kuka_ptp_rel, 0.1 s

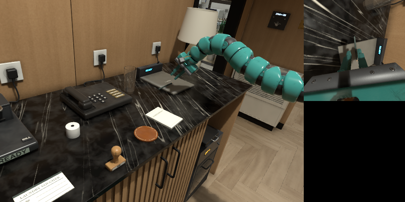R joints 68 18 -36 10 -25 -26 65, 810 -349 117, 55 5 -83, 82 18 55, 19. Torso joints 764. Camera 249 508 506, 55 -68 -48, -73 -67 12

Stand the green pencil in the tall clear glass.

PTP_REL {A1 -6.46, A2 -0.76, A3 2.04, A4 1.32, A5 -4.54, A6 0.28, A7 1.00}
SET_torso({t1 1.1})
